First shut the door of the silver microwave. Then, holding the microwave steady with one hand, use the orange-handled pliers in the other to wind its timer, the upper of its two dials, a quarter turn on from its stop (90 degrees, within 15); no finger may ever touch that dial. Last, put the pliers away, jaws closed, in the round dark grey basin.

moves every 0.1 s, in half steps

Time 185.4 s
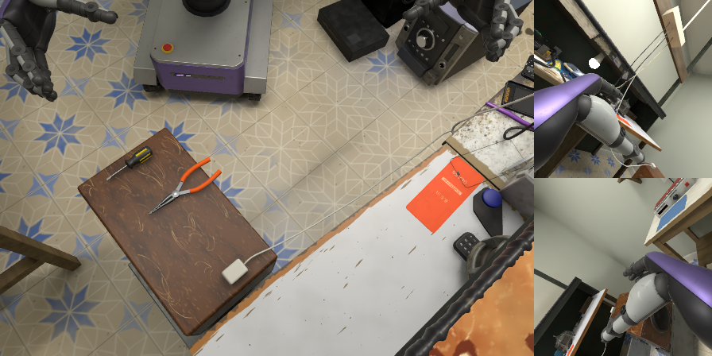C568 R405664386581500441442506419168t526482716i537682718m507683719r478684713l451681680e325734548 L612666412433496426430535562168t526518716i537318718m507317719r478316713l451319680e629677606

R500498502 L500498502
R500502502e510506492 L500502502
R502512502e532520499 L500512502e509514482
R502526502e546536502 L502526502e509520480
R500536502e552548502 L502536502e507532480
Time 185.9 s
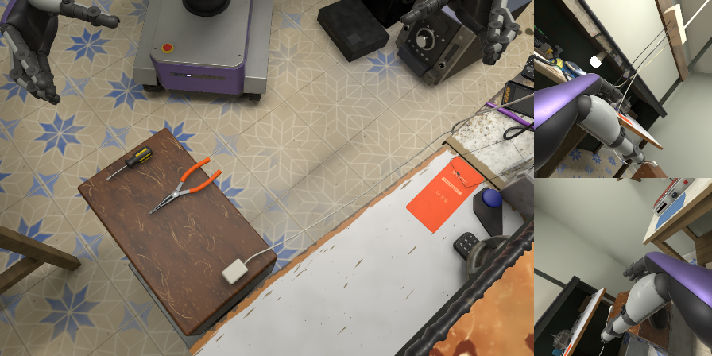C568 R405669386581501442442506419168t526481716i537682718m507683719r478684713l451681680e331738549 L612671412433497426430535562168t526518716i537318718m507317719r478316713l451319680e630678606

R500546502e552554504 L500544502e505540480
R500552500500502498500e552554506 L500550502500500500500e505542480
R500548500e544550504 L500550502e505542480
R500544502e536546499 L500546502e505540480
R500540502e532546497 L500540502e505540480
